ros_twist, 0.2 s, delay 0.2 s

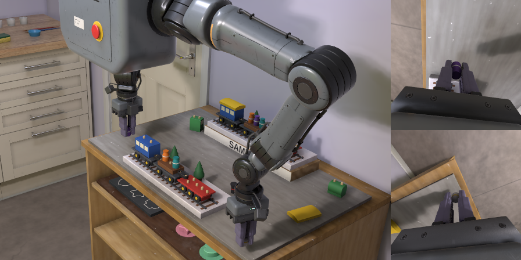R 122 -382 54, 0 0 -100, -97 25 0, 16. L 186 273 79, 0 0 -100, 100 1 0, 20. Base. Camera -677 -1137 871, 58 70 -43, 78 -62 4

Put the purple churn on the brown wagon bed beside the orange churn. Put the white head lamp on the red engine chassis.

right_twist: {linear: {x: 0.054, y: 0.244, z: 0.068}, angular: {x: 0.00, y: 0.00, z: 0.00}}
right_gripper: {position: 0.012}
left_twist: {linear: {x: -0.014, y: -0.237, z: 0.133}, angular: {x: 0.00, y: 0.00, z: 0.00}}
left_gripper: {position: 0.014}
cmd_vel: {linear: {x: 0.000, y: 0.000}, angular: {z: 0.00}}
